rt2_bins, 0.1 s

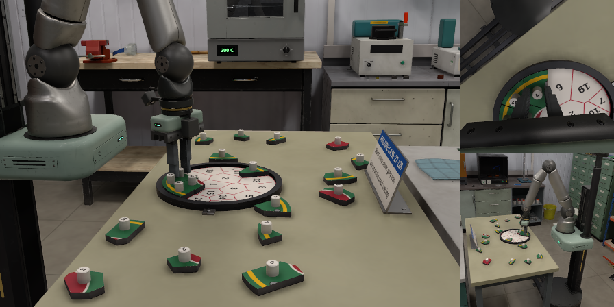R 353 -107 33, 1 0 -100, 48 88 0, 24. Base. Camera 599 -1070 354, -14 95 -28, 99 14 -2

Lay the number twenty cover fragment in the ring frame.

0 128 128 134 128 128 128 199 128 128 128
